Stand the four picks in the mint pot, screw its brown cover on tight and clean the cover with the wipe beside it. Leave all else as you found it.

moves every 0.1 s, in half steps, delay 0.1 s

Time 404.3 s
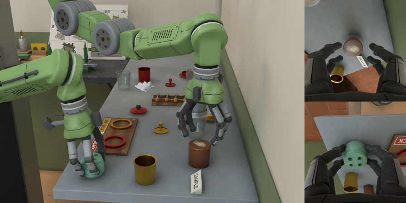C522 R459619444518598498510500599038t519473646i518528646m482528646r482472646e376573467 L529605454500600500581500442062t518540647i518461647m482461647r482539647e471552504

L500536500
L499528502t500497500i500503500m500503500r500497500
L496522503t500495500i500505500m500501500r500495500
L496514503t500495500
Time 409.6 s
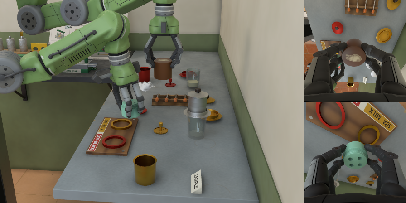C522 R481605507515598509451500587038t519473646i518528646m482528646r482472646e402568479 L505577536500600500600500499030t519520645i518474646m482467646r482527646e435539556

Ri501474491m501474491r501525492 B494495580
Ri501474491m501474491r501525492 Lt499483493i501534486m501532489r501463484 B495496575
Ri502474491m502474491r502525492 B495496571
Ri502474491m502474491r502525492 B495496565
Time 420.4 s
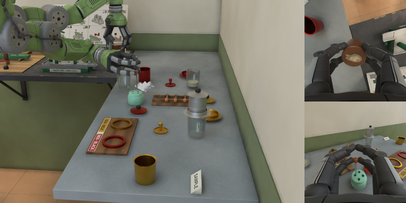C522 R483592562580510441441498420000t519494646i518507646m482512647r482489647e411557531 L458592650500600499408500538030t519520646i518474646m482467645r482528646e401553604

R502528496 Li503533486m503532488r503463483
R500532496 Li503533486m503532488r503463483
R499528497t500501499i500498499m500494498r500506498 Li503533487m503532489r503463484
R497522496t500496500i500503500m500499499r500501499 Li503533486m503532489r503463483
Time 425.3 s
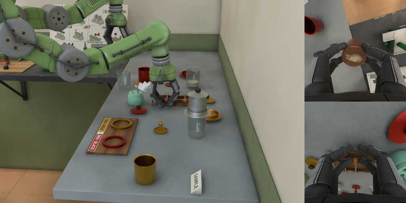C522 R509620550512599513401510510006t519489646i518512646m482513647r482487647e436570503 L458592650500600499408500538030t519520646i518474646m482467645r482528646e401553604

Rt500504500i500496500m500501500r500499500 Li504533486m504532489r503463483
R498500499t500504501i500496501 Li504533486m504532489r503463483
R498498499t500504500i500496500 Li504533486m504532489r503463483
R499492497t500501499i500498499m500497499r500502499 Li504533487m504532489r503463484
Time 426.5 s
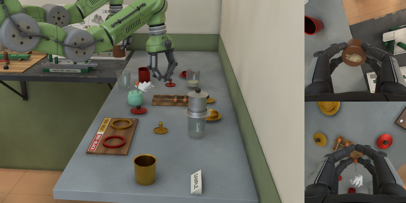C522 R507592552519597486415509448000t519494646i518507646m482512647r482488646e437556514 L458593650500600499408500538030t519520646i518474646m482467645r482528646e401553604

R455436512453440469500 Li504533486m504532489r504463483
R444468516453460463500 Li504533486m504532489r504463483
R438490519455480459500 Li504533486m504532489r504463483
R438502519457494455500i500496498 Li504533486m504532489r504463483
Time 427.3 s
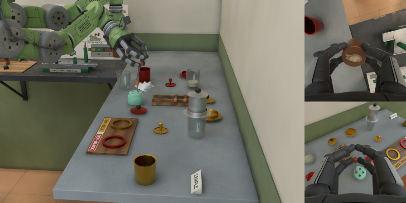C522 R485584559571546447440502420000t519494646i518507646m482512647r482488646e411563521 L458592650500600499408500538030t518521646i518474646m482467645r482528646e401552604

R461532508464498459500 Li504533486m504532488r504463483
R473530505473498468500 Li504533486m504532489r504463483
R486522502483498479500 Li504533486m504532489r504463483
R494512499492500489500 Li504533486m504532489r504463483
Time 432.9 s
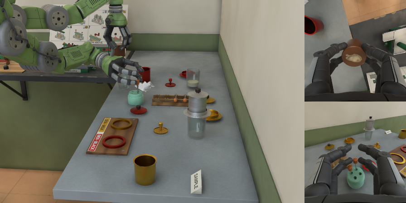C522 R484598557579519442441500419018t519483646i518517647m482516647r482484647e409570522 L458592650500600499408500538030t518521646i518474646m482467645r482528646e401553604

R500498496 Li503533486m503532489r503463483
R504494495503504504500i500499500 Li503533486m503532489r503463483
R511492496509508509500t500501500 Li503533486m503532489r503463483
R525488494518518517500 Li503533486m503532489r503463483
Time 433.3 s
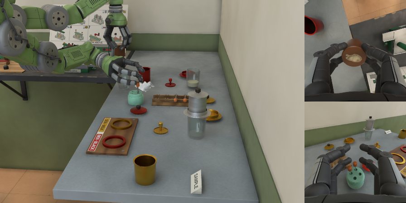C522 R484598557578521441440500420020t519482646i518518647m482517647r482483647e410569523 L458592650500600499408500538030t518521646i518474646m482467645r482528646e401553604

R539488492527526526500 Li503533486m503532489r503463483
R549490490536532532500 Li503533486m503532489r503463483
R552492487542534533500 Li503533486m503532489r503463483
R553492485545534530500 Li503533486m503532489r503463483
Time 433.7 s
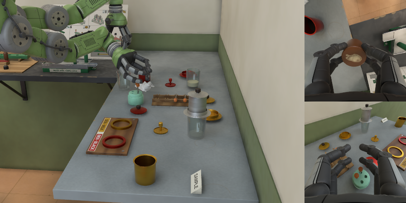C522 R493597555559548435425503434018t519483646i518517647m482517647r482483647e421560528 L458592650500600499408500538030t518521646i518474646m482467645r482528646e401553604

R553492485548534529500 Li503533486m503532489r503463483
R554494483550534526500 Li503533486m503532489r503463483
R552498483552534520500 Li503533486m503532489r503463483
R546510482554536517500 Li503533486m503532489r503463483
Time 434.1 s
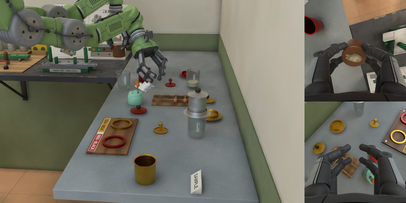C522 R504597553531578445410505457018t519483646i518517647m482517647r482483647e436552527 L458592650500600499408500538030t518521646i518474646m482467645r482528646e401553604

R541522484558536514500 Li503533486m503532489r503463483
R536534484559534510500 Li503533486m503532489r503463483
R534540485561534507500 Li503533486m503532489r503463483
R529544485559534501500 Li503533486m503532489r503463483
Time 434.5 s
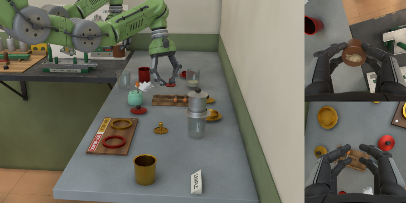C522 R512603551512597477402509485018t519483646i518517647m482517647r482483647e445557516 L458592650500600499408500538030t518521646i518474646m482467645r482528646e401553604

R525542485556532498500 Li503533486m503532489r503463483
R517534488543524498500 Li503533486m503532489r502463483
R511522492528514498500 Li503533486m503532489r502463483
R504510495513506495500 Li503533486m503532489r502463483
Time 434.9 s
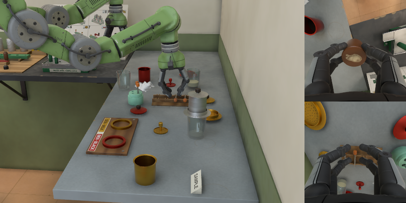C522 R517611550511599509401510509018t519483646i518517647m482517647r482483647e444565506 L458592650500600499408500538030t518521646i518474646m482467645r482528646e401553604

Li503533486m503532489r502463483
Li503533486m503532489r502463483
R498498499500500500500 Li503533486m503532489r502463483
R498500499 Li502533486m503532489r502463483
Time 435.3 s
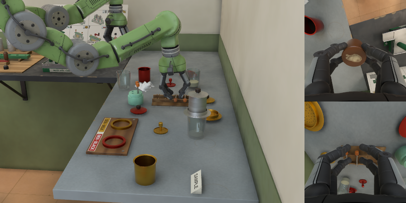C522 R518612550513598513401511510018t519483646i518517647m482517647r482483647e444566505 L458592650500600499408500538030t518521646i518474646m482467645r482528646e401553604

R497506496 Li502533486m503532489r502463483
R497514496 Li502533486m502532489r502463483
R496520498502500501500 Li502533486m502532489r502463483
R496524498 Li502533486m502532489r502463483
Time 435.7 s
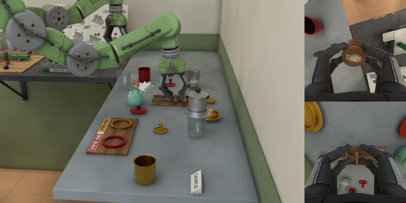C522 R518614550512598513401511511018t519483646i518517647m482517647r482483647e443567505 L458592650500600499408500538030t518521646i518474646m482467645r482528646e401553604

R497524496 Li502533486m502532489r502463483
R497520496t500502500i500496500m500497500r500503500 Li502533486m502532489r502463483
R498514499500500500500t500504500i500494500m500495500r500505500 Li502533486m502532489r502463483
R498508499t500504500i500494500m500495500r500505500 Li502533486m502532489r502463483
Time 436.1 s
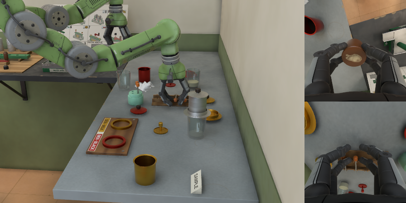C522 R518619550512598513401510511015t519484646i518515647m482516647r482484647e443568505 L458592650500600499408500538030t518521646i518474646m482467645r482528646e401553604

Rt500504501i500494500m500495500r500505500 Li502533486m502532489r502463483
R497500496t500504501i500494500m500495500r500505500 Li502533486m502532489r502463483
Rt500505500i500494500m500499500r500501500 Li502533486m502532489r502463483
Rt500506499i500495499m500500499r500500499 Lt500483493i502533486m502532489r502463483
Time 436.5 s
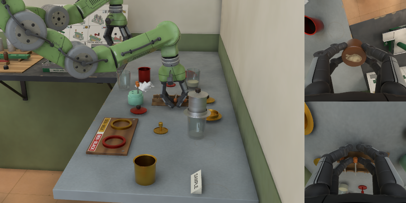C522 R517620550512598513401510511002t519489647i518508647m482512648r482487648e443568505 L458592650500600499408500538030t518521646i518474646m482467645r482528646e401553604

Rt500502499i500498499m500496498r500504498 Li502533486m502532489r502463483
Rt500504498i500494497m500490497r500510497 Li502533486m502532489r502463483
Rt500503498i500495497m500492497r500508497 Li502533486m502532489r502463483
Rt500506497i500490495m500487495r500513495 Li502533486m502532489r502462483
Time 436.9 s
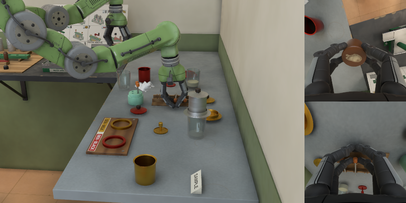C522 R517620550512598513401510511000t519493646i518505646m482512647r482488647e442568505 L458592650500600499408500538030t519520646i518474646m482467645r482528646e401553604

R499496497t500502499i500496498m500493497r500507497 Li502533486m502532489r502462483
R499490497 Li502533486m502532489r502462483
R498480499500498500500 Li502533486m502532489r502463483
R498458499493490501500 Li502533487m502532489r502463483
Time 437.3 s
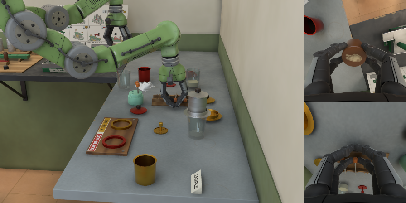C522 R517619550512598513401510511000t519492646i518505646m482512647r482488647e443568505 L458592650500600499408500538030t519520646i518474646m482467645r482528646e401553604

R498432499486476502500 Li502533487m502532489r502462483
R500406500474456499500 Li502533486m502532489r502462483
R496390503461436497500 Li502533486m502532489r502463483
R489382506455424492500 Li502533486m502532489r502463483
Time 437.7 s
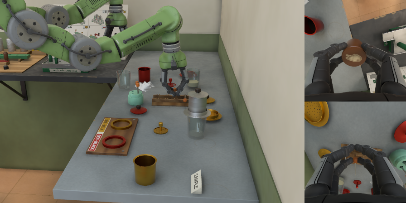C522 R518604550510599502402511486000t519492646i518505646m482512647r482488647e447558511 L458592650500600499408500538030t519520646i518474646m482467645r482528646e401553604

R476390509454420485500 Li502533486m502532489r502462483
R449422514453424478500 Li502533486m503532489r502462483
R424454520454436472500t500502499m500493498 Li503533487m503532489r502462483
R412480523454458465500 Li503533487m503532489r502463483
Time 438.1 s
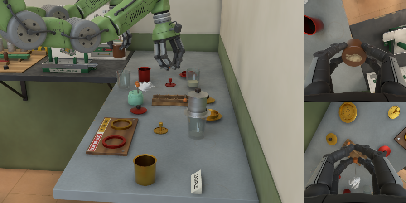C522 R511584552528594479425508434000t519492646i518505646m482512647r482488647e436555518 L458593651500600499408500538030t519520646i518474646m482467645r482528646e401553604

R412496523455478459500 Li503533486m503532489r502463483
R416504523455490455500 Li503533486m503532489r502462483
R422506521456496453500 Li503533486m503532489r502462483
R424508520454500452500 Li503533487m503532489r502462483
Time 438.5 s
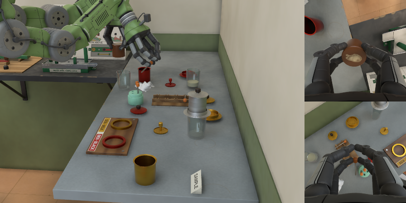C522 R494582557558571459439505421000t519492646i518505646m482512647r482488647e417563520 L458592650500600499408500538030t519520646i518474646m482467645r482528646e401553604

R429510520456500453500 Li503533487m503532489r503462483
R441520517459498452500 Li503533487m503532489r503462483
R457530511463498456500 Li503533486m503532489r503462483
R476532504471498467500 Li503533486m503532489r503462483
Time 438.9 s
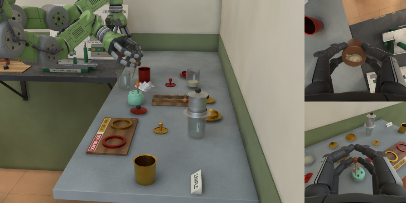C522 R481585560576531444440501420000t519492646i518505646m482512647r482488647e408567523 L458592650500600499408500538030t519520646i518474646m482467645r482528646e401553604

R489526499482498478500 Li503533487m503532489r503462483
R497516496 Lt499484494i503533487m503532489r503462483
R500504496497500496500 Li503533487m503532489r503462483
R499498497500500500500 Li503533486m503532489r503462483
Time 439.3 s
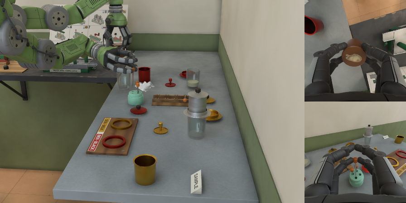C522 R480589561580514442441500419000t519492646i518505646m482512647r482488647e407569524 L458593650500600499408500538030t519520646i518474646m482467645r482528646e401553604

Li503533486m503532489r503462483
Li503533486m503532489r503462483
Li503533486m503532489r503462483
R498500495 Li503533486m503532489r503462483
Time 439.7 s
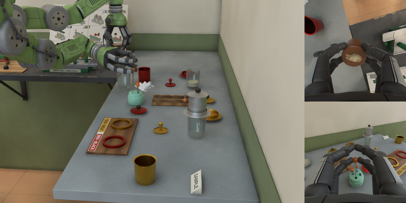C522 R480589561580514442441500419000t519492646i518505646m482512647r482488647e407569524 L458592650500600499408500538030t519520646i518474646m482467645r482528646e401553604

R498502490497500496500 Li503533486m503532489r503462483
R496506485493500492500 Li503533486m503532489r503462483
R493514481490500489500 Li503533487m503532489r503462483
R493520481491500491500 Li503533487m503532489r503462483
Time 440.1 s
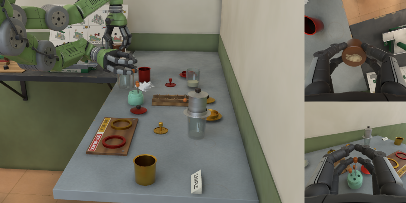C522 R479590559581508441441499419000t519492646i518505646m482512647r482488647e407570523 L458592650500600499408500538030t519520646i518474646m482467645r482528646e401553604

R495526487494500495500 Li503533486m503532489r503462483
R497530492t500502499i500497499r500507498 Li503533486m503532489r503462483
R497528496t500499500i500501500m500496498r500504499 Li503533486m503532489r503462483
R499520497t500494500i500508500m500501499r500499499 Li503533487m503532489r503462483
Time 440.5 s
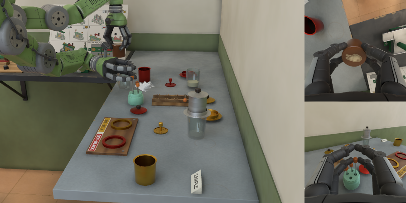C522 R479597557581504441441498419000t519491646i518506646m482512647r482488647e407571523 L458592650500600499408500538030t519520646i518474646m482467645r482528646e401553604

R499508497t500491500i500512500m500505499r500495499 Li503533487m503532489r503462483
Rm500506500r500495500 Li503533486m503532489r503462483
Ri500506501m500505500 Li503533486m503532489r503462483
Rm500502500 Li503533486m503532489r503462483
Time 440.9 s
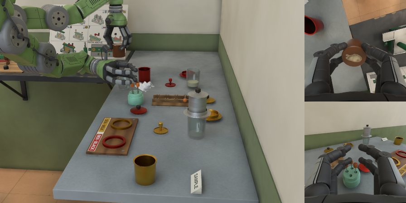C522 R479598557581504441441498419017t519483646i518516646m482517647r482483647e407571524 L458592650500600499408500538030t519520646i518474646m482467645r482528646e401553604

Rr500499500 Li503533487m503532489r503462483
R504492497504502502500 Li503533487m503532489r503462483
R508486497506506507500 Li503533486m503532489r503462483
R522484495512514517500 Li503533486m503532489r503462483
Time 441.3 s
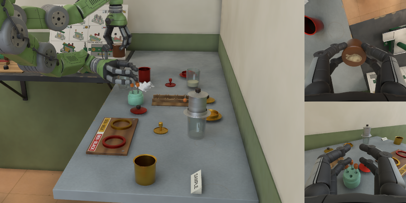C522 R480597557579507440440498420018t519483646i518517647m482518647r482482647e407571524 L458592650500600499408500538030t519520646i518474646m482467645r482528646e401553604

R539484492521522525500 Li503533487m503532489r503462483
R553486490531528532500 Li503533487m503532489r503462483
R561490489537532535500 Li503533487m503532489r503462483
R563492488541534535500 Li503533486m503532489r503462483
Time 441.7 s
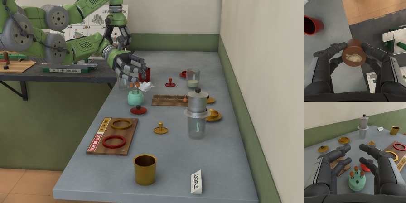C522 R490595555562535430426498433018t519483646i518517647m482518647r482482647e418562530 L458592650500600499408500538030t519520646i518474646m482467645r482528646e401553604

R564494486544534534500 Li503533486m503532489r503462483
R564492486545534530500 Li503533487m503532489r503462483
R563492483547534527500 Li503533487m503532489r503462483
R563494483551534524500 Li503533487m503532489r503462483
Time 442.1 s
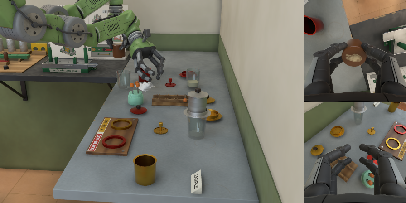C522 R503595553533568435411498454018t519483646i518517647m482518647r482482647e435550532 L458592650500600499408500538030t519520646i518474646m482467645r482528646e401553603

R561500482552534520500 Li503533486m503532489r503462483
R557514482554534517500 Li503533486m503532489r503462483
R552526483558534514500 Li503533487m503532489r503462483
R548538483559536510500 Li503533487m503532489r503462483
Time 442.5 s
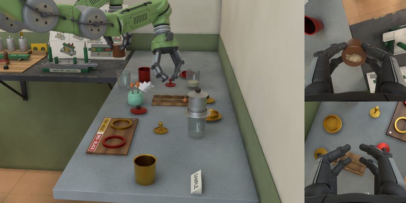C522 R515599551508592461403499478018t519483646i518517647m482518647r482482647e450545525 L458592650500600499408500538030t519520646i518474646m482467645r482528646e401553604

R543546483560536508500 Li503533486m503532489r503462483
R539550483558534503500 Lt498484494i503533486m503532489r503462483
R535546486555532500500 Li503533486m503532489r503462483
R525536490543526498500 Li503533487m503532489r503462483
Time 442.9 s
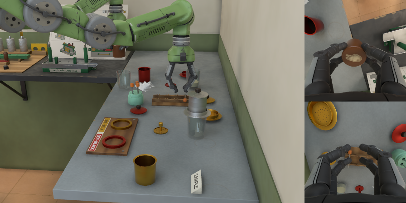C522 R525610549500600505400499506018t519483646i518517647m482518647r482482647e456552512 L458592650500600499408500538030t518521646i518474646m482467645r482528646e401553604

R515524492528516498500 Li503533486m503532489r503463483
R504512495514508498500 Li503533486m503532489r503463483
Li503533486m503532489r503463483
Li503533486m503532489r503463483
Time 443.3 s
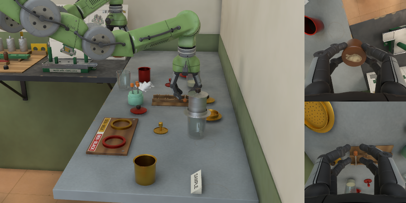C522 R526612549501599514401499511018t519483646i518517647m482518647r482482647e456555507 L458592650500600499408500538030t518521646i518474646m482467645r482528646e401553604

Li503533486m503532489r503463483
Li503533486m503532489r503463483
Li503533486m503532489r503463483
R497502496 Li503533486m503532489r503463483
R497508496501500498500 Li503533486m503532489r503463483
R497516496 Li503533486m503532489r503463483
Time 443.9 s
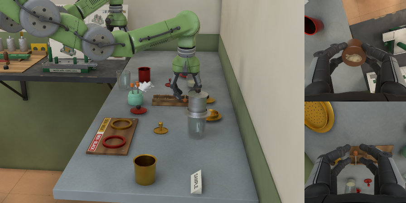C522 R526613549501599514401500511018t519483646i518517647m482518647r482482647e455556507 L458592650500600499408500538030t518521646i518474646m482467645r482528646e401553604

R497522496 Li503533486m503532489r503463483
R496524498 Li503533486m503532489r503463483
R496522498 Li503533486m503532489r503463483
R497516496t500504501i500494500m500495500r500505500 Li503533486m503532489r503463483
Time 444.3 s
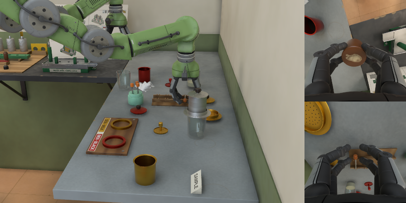C522 R526618549502599514401500511018t519483646i518517647m482518647r482482647e455557507 L458592650500600499408500538030t518521646i518474646m482467645r482528646e401553604

R497510496 Li503533486m503532489r503463483
R497504496t500504500i500494500m500495500r500505500 Li503533486m503532489r503463483
Rt500506500i500494500m500495500r500506500 Li503533486m503532489r503463483
Ri500494500m500495500r500506500 Li503533486m503532489r503463483
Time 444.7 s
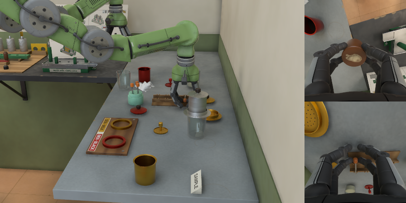C522 R526620549502599514401500511008t519487647i518511647m482513647r482487647e455557507 L458592650500600499408500538030t518521646i518474646m482467645r482528646e401553604

R498500499t500505500i500494500m500500499r500500499 Li503533486m503532489r503463483
Rt500505500m500500499r500500499 Li503533486m503532489r503463483
Rt500503498i500495497m500493497r500508497 Li503533486m503532489r503463483
Rt500506496i500490494m500487495r500514495 Li503533486m503532489r503463483
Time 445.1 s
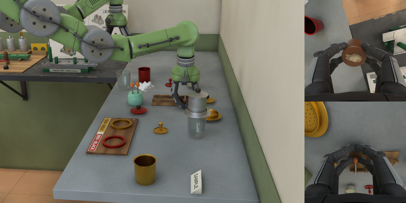C522 R526620549502599514401500511000t519493647i518507648m482513647r482487647e455557507 L458592650500600499408500538030t518521646i518474646m482467645r482528646e401553604

Rt500503497i500493496m500490497r500511496 Li503533486m503532489r503462483
Rt500502499i500497498m500493498r500507498 Li503533486m503532489r503462483
Li503533486m503532489r503463483
Li503533486m503532489r503463483
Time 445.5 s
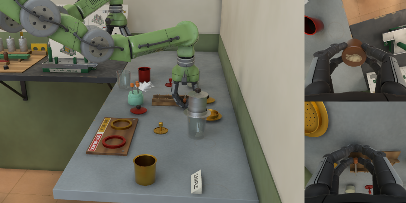C522 R526620549502599514401500511000t519493646i518505646m482512647r482489647e455557507 L458592650500600499408500538030t518521646i518474646m482467645r482528646e401553604

R497498496 Li503533486m503532489r503463483
R497494496 Li503533486m503532489r503462483
R497488496 Li503533486m503532489r503462483
R495476497498496499500 Lt499483493i503533486m503532489r503463483
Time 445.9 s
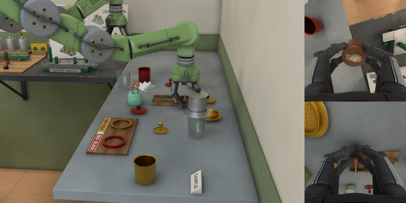C522 R526619549502599514401500511000t519493646i518506646m482512647r482488647e455557507 L458592650500600499408500538030t518521646i518474646m482467645r482528646e401553604

R487456500493484501500 Li503533486m503532489r503463483
R477432502482468500500 Li503533486m503532489r503463483
R462410506469444496500 Li503533486m503532489r503462483
R446400508460426492500 Li503533486m503532489r503462483
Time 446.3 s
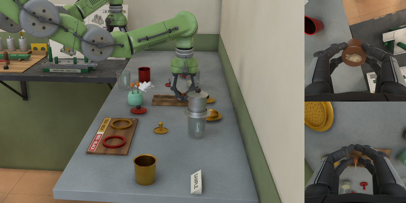C522 R523609549501600505400501494000t519493646i518506646m482512647r482489647e453555511 L458592650500600499408500538030t518521646i518474646m482467645r482528646e401553604

R435394511454414485500 Li503533486m503532489r503463483
R428400513452414480500 Li503533486m503532489r503463483
R422418512454424472500 Li503533486m503532489r503463483
R419446513454442465500 Li503533486m503532489r503462483
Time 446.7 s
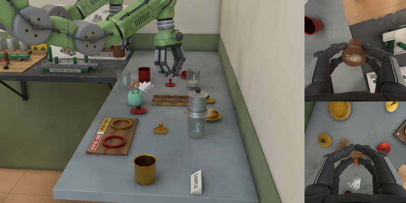C522 R510588551520596478421502439000t519493646i518506646m482512647r482489647e439556518 L458593651500600499408500538030t518521646i518474646m482467645r482528646e401553604

R421474514455464459500 Li503533486m503532489r503462483
R426492516457482455500 Li503533486m503532489r503463483
R427502519458492454500 Li503533486m503532489r503463483
R429506520459496452500 Li503533486m503532489r503463483
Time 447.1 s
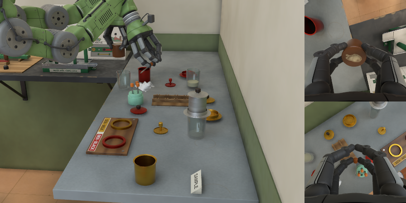C522 R495583554553575460438501421000t519493646i518506646m482512647r482489647e419565520 L458592650500600499408500538030t518521646i518474646m482467645r482528646e401553604

R430508518459498450500 Li503533486m503532489r503462483
R437514517461498451500 Li503533486m503532489r503462483
R452526517465498453500 Li503533486m503532489r503463483
R467532518469496459500 Li503533486m503532489r503463483
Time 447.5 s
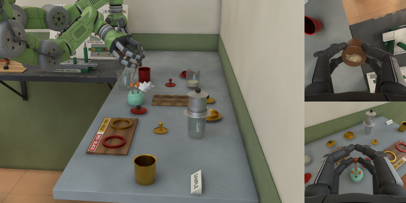C522 R482584558574538445440500420000t519493646i518506646m482512647r482489647e408571521 L458592650500600499408500538030t518521646i518474646m482467645r482528646e401553604

R482528514477498469500 Li503533486m503532489r503462483
R492520507487498481500 Li503533486m503532489r503462483
R496510503 Li503533486m503532489r503462483
Li503533486m503532489r503463483
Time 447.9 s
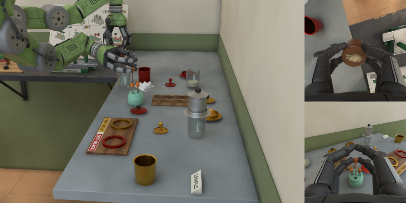C522 R479589561580514442441500419000t519493646i518506646m482512647r482489647e407572523 L458593651500600499408500538030t518521646i518474646m482467645r482528646e401553604

R497498496500500500500 L497496496i503533486m503532489r503463483
Li503533486m503532489r503462483
R499498497 Li503533486m503532489r502462483
Li503533486m503532489r502462483
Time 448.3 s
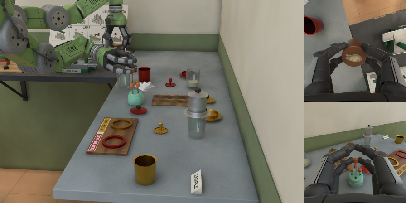C522 R479589561580514442441500419000t519493646i518506646m482512647r482489647e407572523 L458592650500600499408500538030t518521646i518474646m482467645r482528646e401553604

R499500497 Li503533486m503532489r502463483
R496504500495500496500 Li503533486m503532489r502463483
R492510503493500492500 Li503533486m503532489r502462483
R494516504493500490500 Li503533486m503532489r502462483
R496520503494500493500 Li503533486m503532489r502462483
